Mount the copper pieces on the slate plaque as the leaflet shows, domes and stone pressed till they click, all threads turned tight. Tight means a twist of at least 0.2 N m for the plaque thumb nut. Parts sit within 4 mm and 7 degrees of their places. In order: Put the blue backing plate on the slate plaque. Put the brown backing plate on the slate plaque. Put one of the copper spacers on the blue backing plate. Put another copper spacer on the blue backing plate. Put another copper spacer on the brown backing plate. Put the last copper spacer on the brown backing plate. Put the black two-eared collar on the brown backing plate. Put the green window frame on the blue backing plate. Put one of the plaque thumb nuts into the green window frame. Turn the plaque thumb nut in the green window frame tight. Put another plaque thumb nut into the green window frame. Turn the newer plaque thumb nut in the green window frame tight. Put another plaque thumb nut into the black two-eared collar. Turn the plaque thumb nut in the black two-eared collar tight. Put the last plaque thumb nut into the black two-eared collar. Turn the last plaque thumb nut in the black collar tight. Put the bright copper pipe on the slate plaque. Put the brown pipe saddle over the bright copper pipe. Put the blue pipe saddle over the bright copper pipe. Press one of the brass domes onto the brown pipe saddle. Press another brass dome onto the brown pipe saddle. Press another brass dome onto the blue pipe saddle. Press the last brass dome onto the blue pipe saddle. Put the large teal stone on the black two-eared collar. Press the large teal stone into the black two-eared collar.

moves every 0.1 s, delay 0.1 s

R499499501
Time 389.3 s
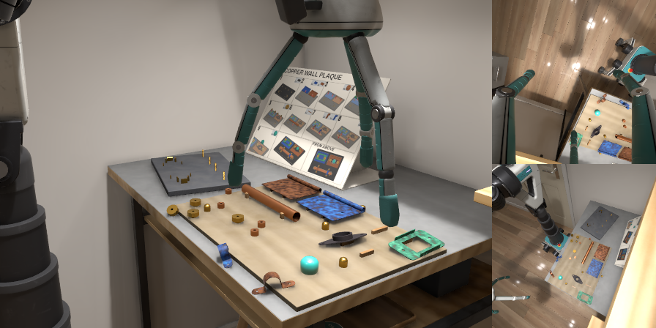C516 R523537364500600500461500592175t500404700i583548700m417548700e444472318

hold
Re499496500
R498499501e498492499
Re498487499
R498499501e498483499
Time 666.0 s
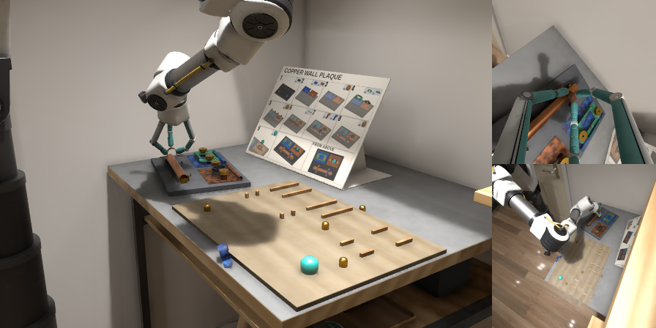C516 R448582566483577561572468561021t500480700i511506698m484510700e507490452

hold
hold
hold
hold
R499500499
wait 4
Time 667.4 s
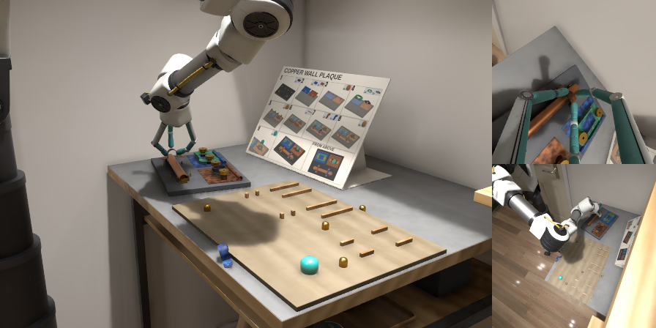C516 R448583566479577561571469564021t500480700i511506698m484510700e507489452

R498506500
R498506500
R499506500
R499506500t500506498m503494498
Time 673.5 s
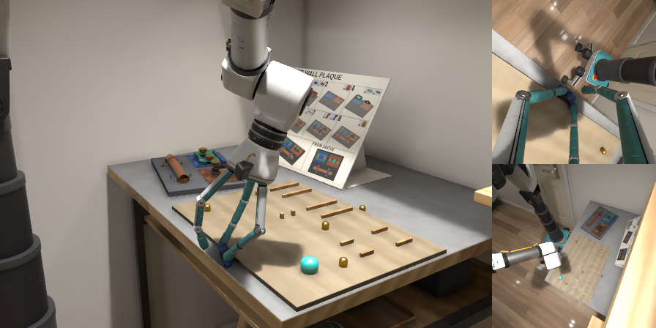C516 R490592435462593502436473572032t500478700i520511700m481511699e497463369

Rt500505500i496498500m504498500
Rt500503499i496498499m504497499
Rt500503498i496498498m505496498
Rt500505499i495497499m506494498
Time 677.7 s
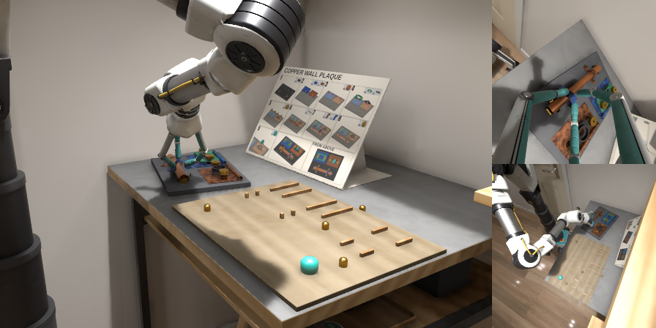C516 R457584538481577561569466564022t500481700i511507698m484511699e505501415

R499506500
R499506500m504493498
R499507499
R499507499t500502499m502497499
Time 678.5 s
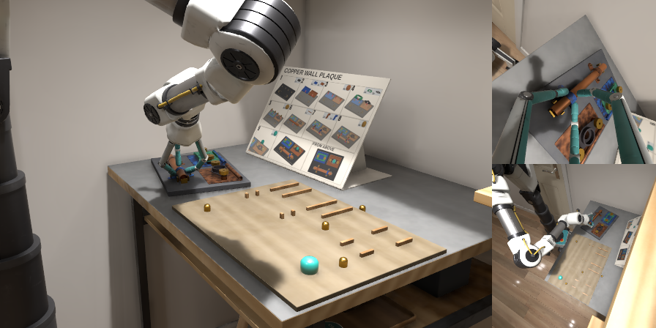C516 R458588538481577561569466564023t500480700i512507698m483512700e504503415

Rt500497500i503502500m497501500
Rt500496500i507504501m496502500
Ri507504501m497501500
Ri506503501m498500500
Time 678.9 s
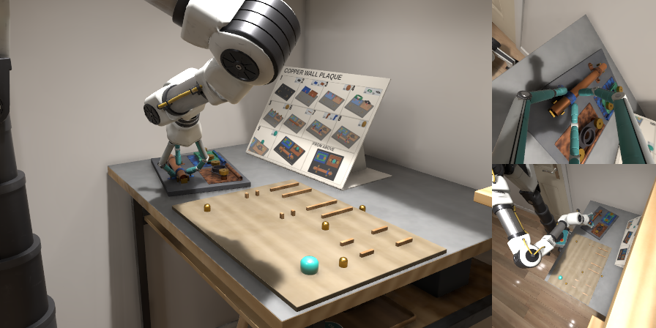C516 R458588538481577561569466564033t500476700i517510699m480513700e504503415

hold
Rt500498500
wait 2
R498499499
Rt500498500
hold
R498500500
hold
Rt500497501
R498498500
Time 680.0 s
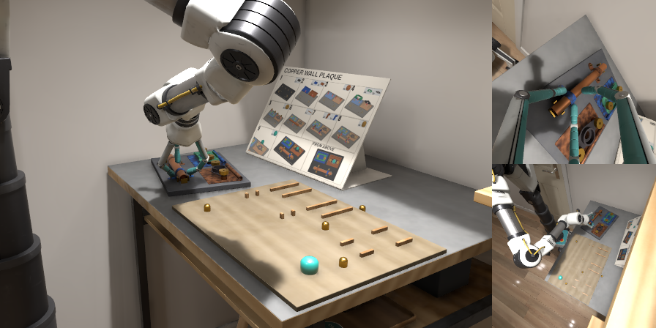C516 R458588538481577561569466564037t500476699i521512699m478513700e504503415

R500490496499500500500
R502481490497500499500t500500501i498499501m502498500
R510476473491499496500t500505500i496498500m504497500
R517478456483499494500m504497500e517457488
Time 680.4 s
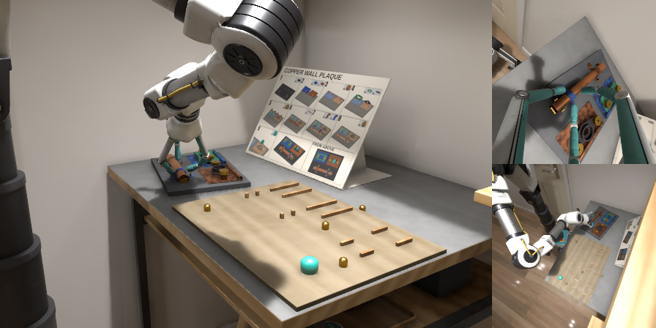C516 R459584535482579558568467565034t500475700i520511700m480511700e506499413

R523484442476498492500t500503499m502499499e518452489
R526490434471498491500t500505498i494496498m506497498e515455493
R527494431468498490500t500502500i499499500m501500500e512462497
R527497430467498490500t500503499i497498499m504498499
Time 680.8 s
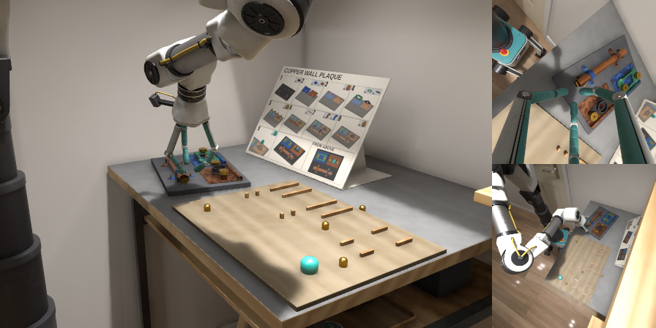C516 R469581512491594532564481574022t500482698i514508698m485509698e511484410

R526500434470498491500t500502500i498499500m503498500
R523504440475498493500t500500501i501501501m499501501
R517509455483498495500
R510513471490499497500m497502501
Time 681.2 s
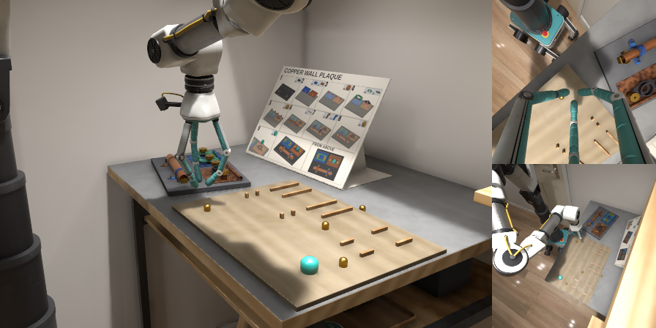C516 R477582492498600506562496578021t500482699i514508699m486508699e512479409

R505510486
Ri501500500
R500501498
hold
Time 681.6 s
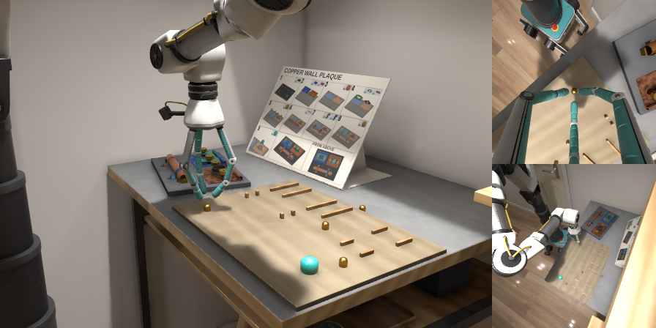C516 R479586486500600500561500579025t500481700i516509700m484510700e512479408

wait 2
R499505501
R499510502
R499515502
R499515501
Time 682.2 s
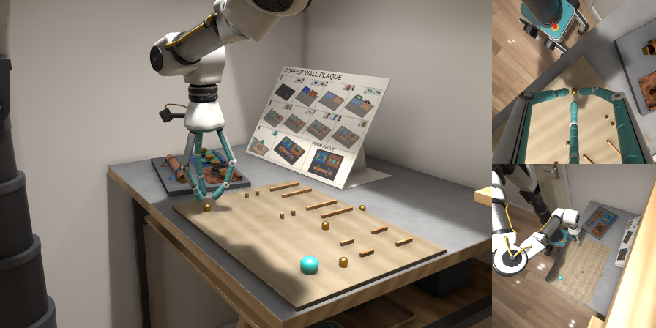C516 R480588487500600500561500579025t500481700i516509700m484510700e512481409

R499513500e499504502
R499509500t500504500i497499500m502498500e500501501
R498505501t500506500i495498500m504497500
R498503501t500506500m504497500
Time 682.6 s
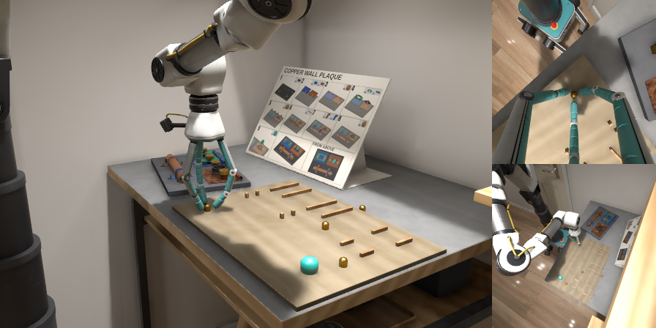C516 R480592487500600500561500579022t500483700i515509700m485509700e512482410

R498501500t500506500i496497500m504498500
Ri496497500m504498500
Rt500503499i497498499m503498499
Rt500508497i491495496m510494496
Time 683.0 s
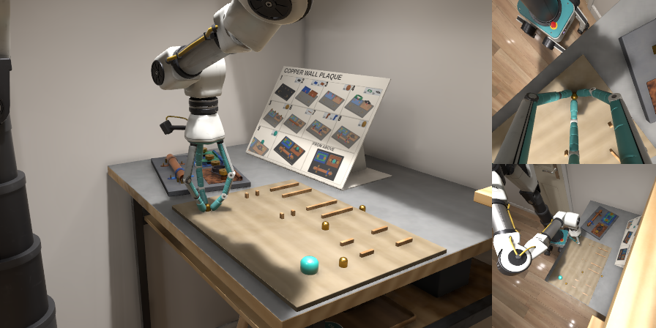C516 R479593487500600500561500579012t500489700i511506700m489507700e512483411

R499499500t500513495i485491493m516490493
Rt500514494i483490492m518489492
hold
Ri483491493m519489492
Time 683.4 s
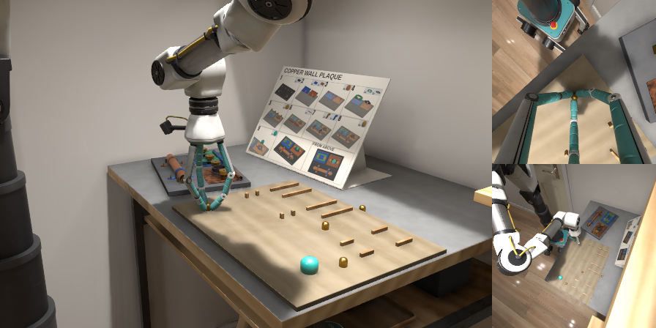C516 R480593487500600500561500579008t500491699i509505699m489506699e512483411

R499493500i482491493m519488491
R498483500500501500500i482492493m519487491
R494473509500503500500
R487468524500506500500
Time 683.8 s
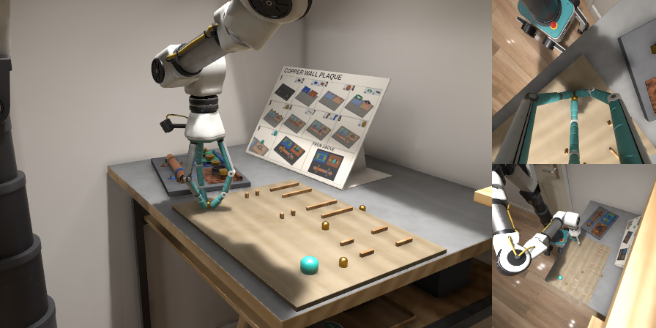C516 R480590487500600500562500578008t500492698i509505698m490506699e512481410

R479470542500509500500
R472478556499512500500e504506558
R467486564499514500500e500510569
R466493568500515500500e495512573
